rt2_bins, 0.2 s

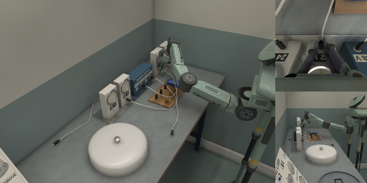R 853 -261 67, 33 -4 -94, 10 99 0, 13. Base. Camera 288 1146 976, 39 -70 -60, -88 -47 -4

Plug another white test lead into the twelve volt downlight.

0 125 128 130 128 128 128 202 128 128 128
